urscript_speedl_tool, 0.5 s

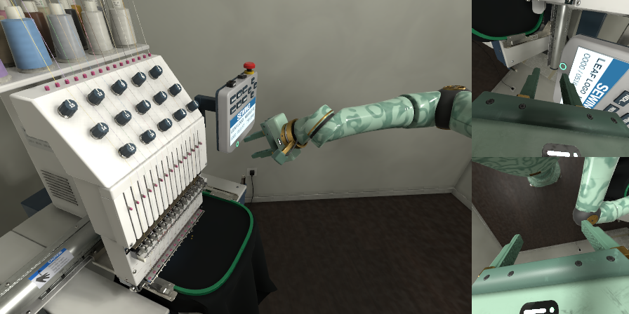R 600 49 514, 0 100 0, -100 0 -8, 110. L 52 378 619, -66 56 50, -45 -83 33, 39. Camera 1591, 1 55 83, 100 -2 0

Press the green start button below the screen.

speedl(in_tool([0.001, -0.001, 0.000, 0.00, 0.00, 0.00]), a=5) # right
rq_move(0) # right
speedl(in_tool([-0.019, -0.047, -0.072, 0.00, 0.00, 0.00]), a=5) # left
rq_move(1) # left
